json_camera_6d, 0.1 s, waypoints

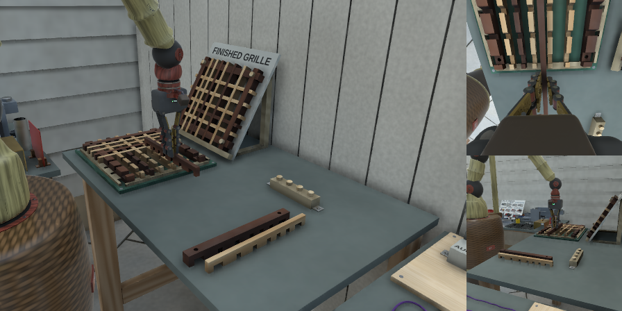R -183 -21 1166, -2 92 38, 78 -23 59, 11. Base. Camera 1386, 2 -92 -39
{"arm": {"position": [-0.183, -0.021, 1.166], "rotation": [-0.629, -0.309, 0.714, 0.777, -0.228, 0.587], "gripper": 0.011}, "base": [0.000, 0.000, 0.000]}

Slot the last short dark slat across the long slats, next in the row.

{"arm": {"position": [-0.208, -0.036, 1.201], "rotation": [-0.924, -0.164, 0.345, 0.381, -0.352, 0.855], "gripper": 0.000}, "base": [0.000, 0.001, 0.000]}
